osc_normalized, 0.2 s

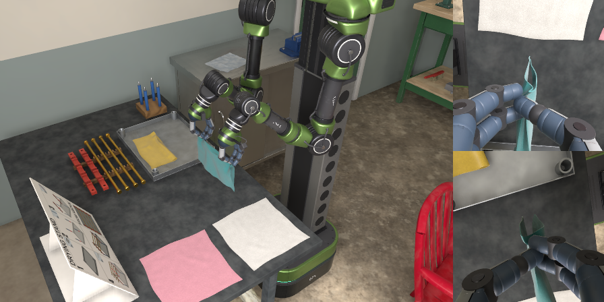R 444 -96 991, 0 0 -100, -98 21 0, 0, tips 0 6 140, 12 9 145, -12 15 145. L 446 104 990, 0 0 -100, 100 -1 0, 0, tips 0 -6 140, 12 -15 146, -12 -10 144. Base. Camera 1113 1041 1918, -46 -65 -61, -82 57 0

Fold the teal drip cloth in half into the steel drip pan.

[0.000, 0.003, 0.000, 0.000, 0.000, 0.000, 1.00, 0.000, 0.000, 0.000, 0.000, 0.000, 0.000, 0.000, 0.000, 0.000, 0.001, 0.003, -0.001, 0.000, 0.000, 0.000, 1.00, 0.000, 0.000, 0.000, 0.000, 0.000, 0.000, 0.000, 0.000, 0.000, 0.000, -0.007, -0.001]
